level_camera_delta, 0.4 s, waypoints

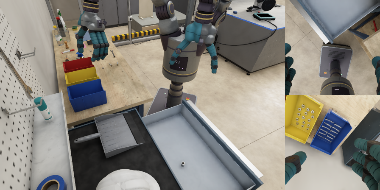R -320 479 928, -17 97 -20, 82 2 -56, 122, tips 0 -84 232, 37 67 234, 0 67 234, -37 67 234. L 292 491 831, 0 100 0, -97 0 23, 202, tips 0 120 232, 37 -117 234, 0 -117 234, -37 -117 234. Camera 1741, 0 66 75, 100 0 0

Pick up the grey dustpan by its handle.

R518526420488509508466t500518500i500481500m500481500r500481500 L551495502501500499500
